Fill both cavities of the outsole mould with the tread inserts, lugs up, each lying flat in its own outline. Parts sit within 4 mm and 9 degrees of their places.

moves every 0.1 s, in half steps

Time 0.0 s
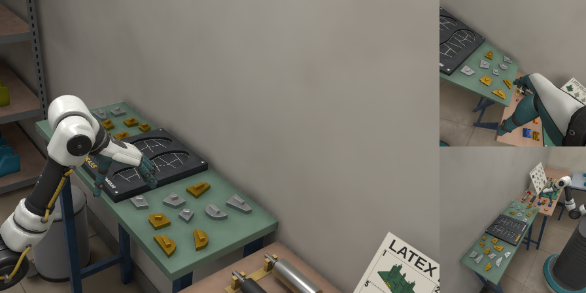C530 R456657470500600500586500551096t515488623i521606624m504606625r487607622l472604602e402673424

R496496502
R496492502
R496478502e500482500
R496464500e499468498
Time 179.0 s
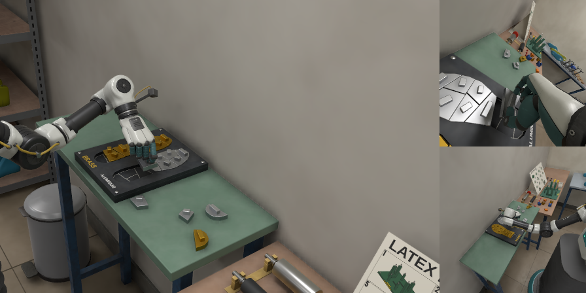C530 R456692550505600497561495421019t517523607i517568608m507545562r490542556l478541551e383665519

hold
hold
hold
hold
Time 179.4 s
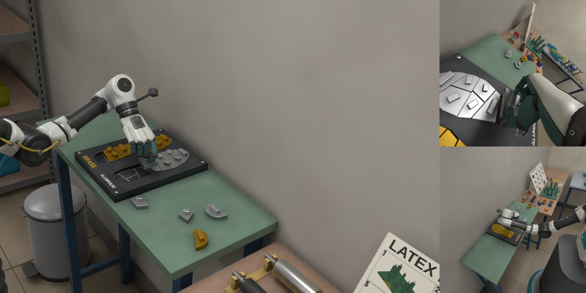C530 R457692553505600496561494421019t517523607i517568608m507545562r490542556l478541551e383665520

hold
hold
hold
hold
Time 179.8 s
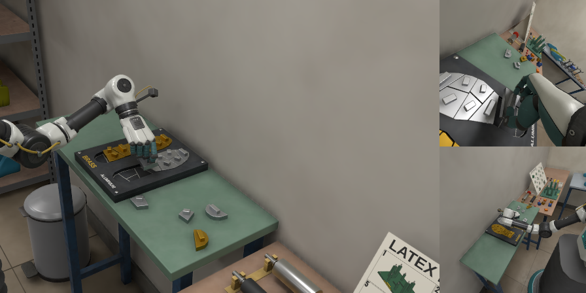C530 R457692552505600496561494421019t517523607i517568608m507545562r490542556l478541551e383665519

hold
R486500503
R478504505
R478510505
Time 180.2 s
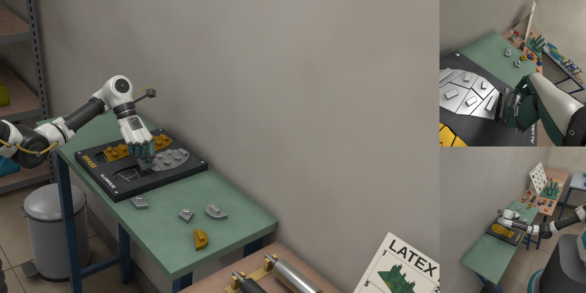C530 R454693553505600496561494421019t517523607i517568608m507545562r490542556l478541551e382666520

R489508504
R496506500
R498502501
hold
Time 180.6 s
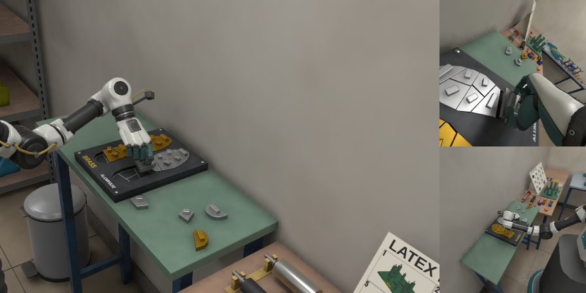C530 R454695553505600496561494421019t517523607i517568608m507545562r490542556l478541551e381667519

hold
hold
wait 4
R496494497
hold
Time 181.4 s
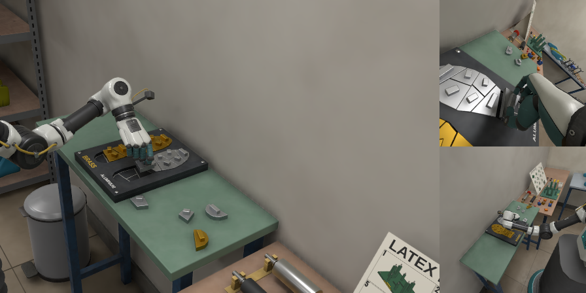C530 R454695553505600496561494421019t517523607i517568608m507545562r490542556l478541551e381667520

hold
hold
R498508496493500499500
R500518496488498500500
R498518496489498501500
